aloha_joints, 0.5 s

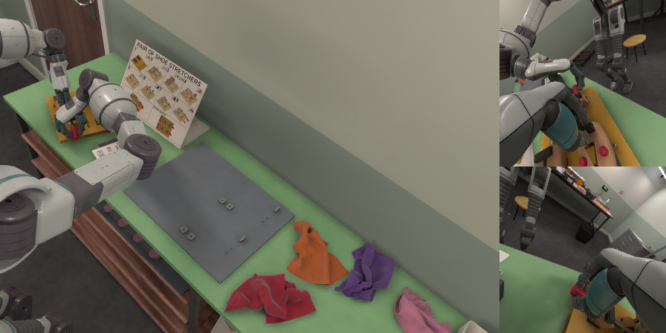R joints 90 5 -80 70 102 -81 -88, 635 228 50, 6 8 -100, -83 56 -1, 16, tips 26 36 153, 34 73 155, 12 71 155. L joints 111 48 -109 67 -49 82 66, 734 362 76, 3 2 -100, 56 83 3, 11, tips 19 -34 154, 33 -65 153, 9 -66 151. Torso joints 482. Base. Camera -210 -835 1303, 64 22 -74, 45 -88 13
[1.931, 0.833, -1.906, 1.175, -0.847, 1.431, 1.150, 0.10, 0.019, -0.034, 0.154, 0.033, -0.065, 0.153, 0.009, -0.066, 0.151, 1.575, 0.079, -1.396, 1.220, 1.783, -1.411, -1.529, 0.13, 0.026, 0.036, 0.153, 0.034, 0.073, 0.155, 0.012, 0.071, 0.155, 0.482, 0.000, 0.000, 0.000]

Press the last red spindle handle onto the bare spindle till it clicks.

[1.916, 0.822, -1.903, 1.150, -0.828, 1.454, 1.132, 0.00, 0.026, -0.076, 0.138, 0.031, -0.055, 0.148, 0.008, -0.058, 0.146, 1.567, 0.111, -1.390, 1.270, 1.773, -1.396, -1.512, 0.01, 0.026, 0.071, 0.139, 0.030, 0.053, 0.147, 0.007, 0.052, 0.145, 0.482, 0.000, 0.000, 0.000]
